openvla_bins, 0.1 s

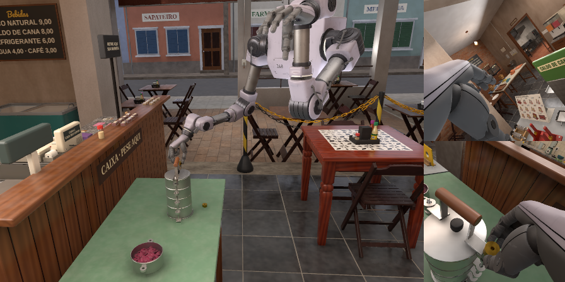R -165 105 1538, 11 99 5, -96 12 -24, 18, tips 14 30 124, 22 64 125, 5 63 125, -11 40 63, -27 38 57. L 165 -255 797, -38 92 -12, 64 35 69, 96, tips 15 12 123, 26 -105 124, 5 -106 125, -16 -106 122, -40 -102 103. Base. Camera 1601, -3 -95 -31

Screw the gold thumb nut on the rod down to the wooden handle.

128 128 128 130 166 141 8 128 129 127 128 128 128 128 127 127 128 128 128 128 128 128 128 128 128 128 128 128 255 128 128 128 128 128 128 128 128 128 128 128 128 128 128 128 128 128 128
